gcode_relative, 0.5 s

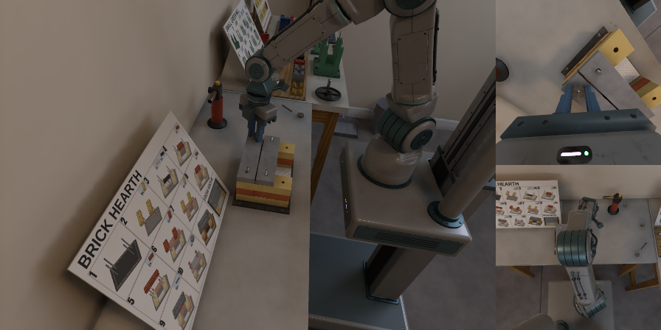R 467 7 114, 0 0 -100, -76 64 0, 23. Base. Camera 397 753 683, 8 -73 -68, -98 -17 6

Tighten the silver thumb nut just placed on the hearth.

G91 G1 X0.0 Y0.0 Z0.0 A-0.1 B-0.1 C0.0 S36.2
